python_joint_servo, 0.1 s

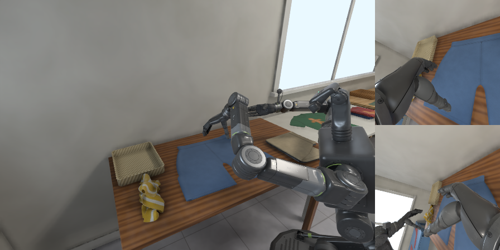R joints 60 100 -37 128 -38 9 -115, 488 -254 281, 29 95 12, 93 -25 -27, 96, tips 15 -12 123, 21 106 124, 4 106 125, -13 107 122, -28 104 102. L joints 120 24 -72 87 70 -98 58, 600 77 236, 0 0 -100, -100 0 0, 96, tips 15 12 123, 21 -106 124, 4 -106 125, -13 -107 122, -28 -104 102. Torso joints 129. Base. Camera 265 907 701, 48 -77 -41, -86 -51 -5
right.servo_j([1.046, 1.745, -0.640, 2.226, -0.656, 0.162, -2.001])
right.gripper.move(0.096)
right.move_thumb(0.015, -0.012, 0.123)
right.move_index(0.021, 0.106, 0.124)
right.move_middle(0.004, 0.106, 0.125)
right.move_ring(-0.013, 0.107, 0.122)
right.move_little(-0.028, 0.104, 0.102)
left.servo_j([2.098, 0.419, -1.250, 1.515, 1.221, -1.707, 1.018])
left.gripper.move(0.096)
left.move_thumb(0.015, 0.012, 0.123)
left.move_index(0.021, -0.106, 0.124)
left.move_middle(0.004, -0.106, 0.125)
left.move_ring(-0.013, -0.107, 0.122)
left.move_little(-0.028, -0.104, 0.102)
torso.move(0.129)
base.move(0.000, 0.000, 0.000)

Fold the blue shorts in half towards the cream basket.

right.servo_j([1.138, 1.679, -0.793, 2.224, -0.432, -0.125, -1.830])
